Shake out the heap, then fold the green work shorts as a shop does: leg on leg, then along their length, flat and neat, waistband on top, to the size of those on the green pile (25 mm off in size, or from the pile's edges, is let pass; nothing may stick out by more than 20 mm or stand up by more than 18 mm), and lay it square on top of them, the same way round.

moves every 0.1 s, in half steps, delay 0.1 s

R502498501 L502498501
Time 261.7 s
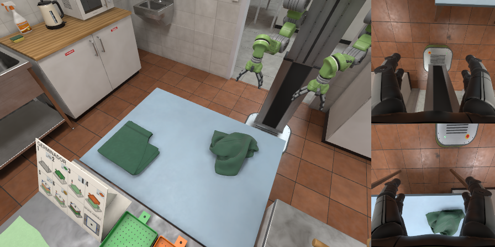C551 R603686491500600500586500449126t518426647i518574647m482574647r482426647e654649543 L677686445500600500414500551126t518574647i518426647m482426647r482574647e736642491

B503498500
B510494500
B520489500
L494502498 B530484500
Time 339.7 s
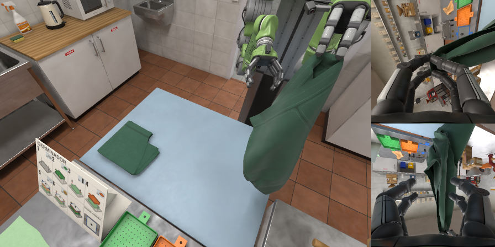C551 R573610389486546412599500485069t518457646i518543647m482543647r482457647e587650478 L580554344454546424538587530000t517501642i518491647m482492647r482504643e621600404

hold
hold
hold
hold
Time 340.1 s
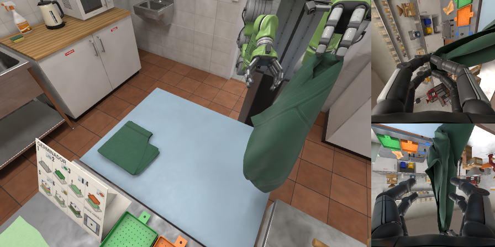C551 R573610389486546412599500485069t518457646i518543647m482543647r482457647e587650478 L580554344454546424538587530000t517501642i518491647m482492647r482504643e621600404

hold
hold
hold
hold
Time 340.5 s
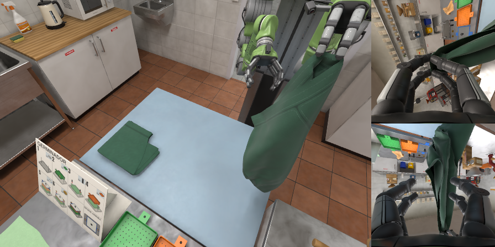C551 R573610389486546412599500485069t518457646i518543647m482543647r482457647e587650478 L580554344454546424538587530000t517501642i518491647m482492647r482504643e621600404

hold
hold
hold
hold
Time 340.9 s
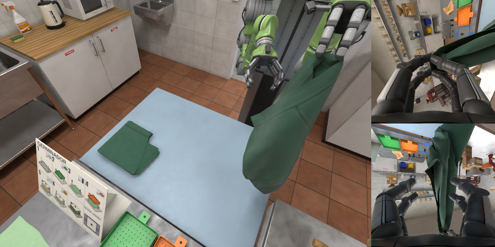C551 R573610389486546412599500485069t518457646i518543647m482543647r482457647e587650478 L580554344454546424538587530000t517501642i518491647m482492647r482504643e621600404

hold
hold
hold
hold
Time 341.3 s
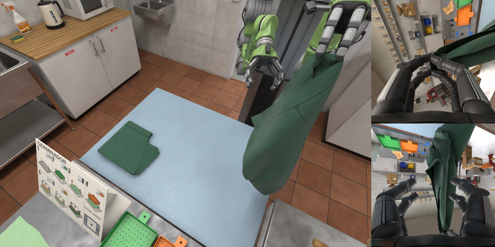C551 R573610389486546412599500485069t518457646i518543647m482543647r482457647e587650478 L580554344454546424538587530000t517501642i518491647m482492647r482504643e621600404

hold
hold
hold
hold
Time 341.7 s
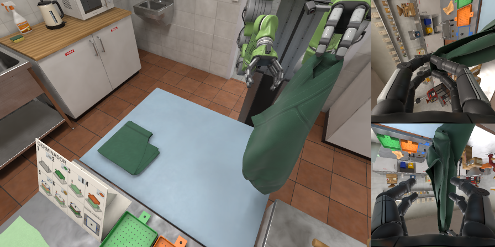C551 R573610389486546412599500485069t518457646i518543647m482543647r482457647e587650478 L580554344454546424538587530000t517501642i518491647m482492647r482504643e621600404

hold
hold
hold
hold
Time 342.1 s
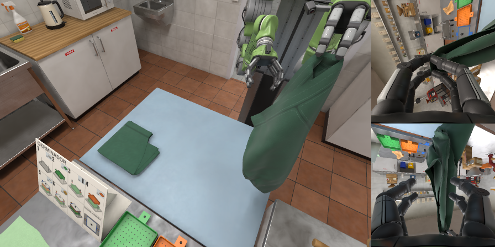C551 R573610389486546412599500485069t518457646i518543647m482543647r482457647e587650478 L580554344454546424538587530000t517501642i518491647m482492646r482504643e621600404

hold
hold
R491508485502498499500t500504500i500497500m500497500r500503500
R482518466504496500500t500505500i500495500m500495500r500505500
R479524457506494499500t500505500
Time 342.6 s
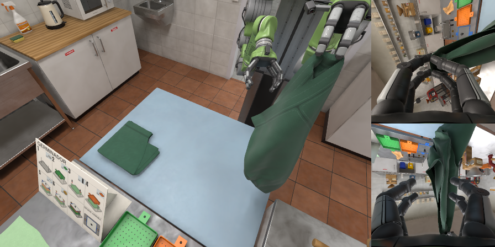C551 R571612386488547413599500486064t518460646i518541647m482541647r482459647e586650476 L580554344454546424538588529000t517501642i518491647m482492646r482503643e620600404

R479524457506494499500t500505500i500495500m500495500r500505500
R477522458506494499500t500503500i500495500m500495500r500505500
R478522460504494500500t500513498i500481496m500481496r500519496
R479522461505494501500t500503499i500495499m500495499r500505499
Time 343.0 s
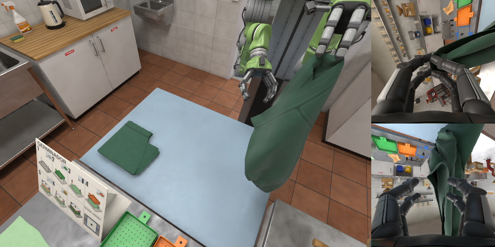C551 R566618374493552415600500492042t518470646i518528645m482528645r482472645e582649471 L580554344455546424538587530000t517501642i518491647m482492646r482503642e621600404

R479522461505496501500t500499500i500502500m500502500r500498500
R481522460506496499500t500494501
R482520462506494499500i500506501m500506501
R489512478
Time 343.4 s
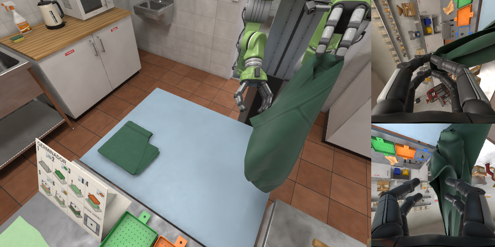C551 R562623367496556417600500495052t518466646i518534646m482534646r482466646e579647466 L580554344455546424538587530000t517501642i518491647m482492646r482503642e621600404

R497504495
hold
hold
hold
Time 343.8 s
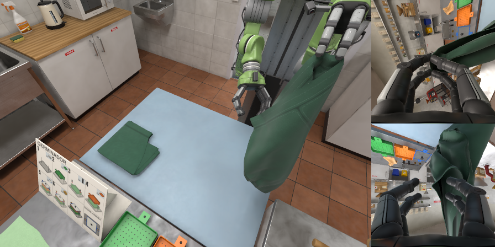C551 R561623366496556417600500496053t518465646i518535646m482535646r482466646e578647465 L580554344455546424538587530000t517501642i518491647m482492646r482503642e621600404

hold
hold
hold
R502498503
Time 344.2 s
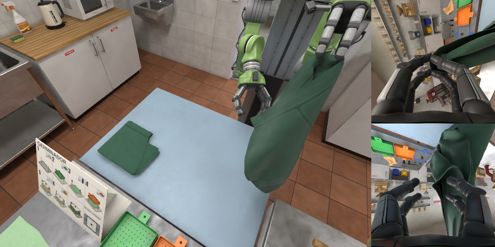C551 R561623365496556417600500495053t518465646i518535646m482535646r482466646e578647465 L580554344455546424538587530000t517501642i518491647m482492646r482503642e621600404

R503496505
hold
hold
hold
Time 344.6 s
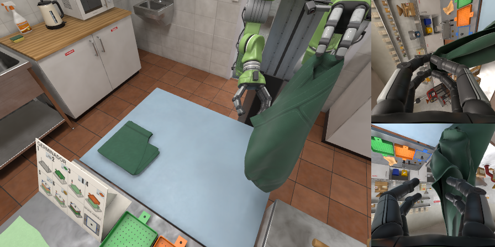C551 R561623366496556417600500495053t518465646i518535646m482535646r482466646e578647466 L580554344454546424538587530000t517501642i518491647m482492646r482503642e621600404

hold
hold
hold
hold
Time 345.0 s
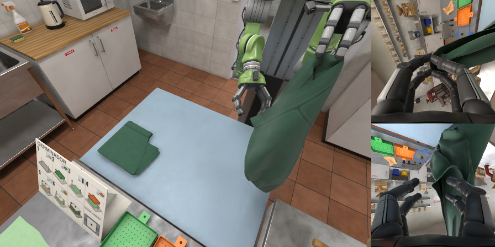C551 R561623366496556417600500495053t518465646i518535646m482535646r482466646e578647465 L580554344455546424538587530000t517501642i518491647m482492646r482503642e621600404

hold
hold
hold
hold
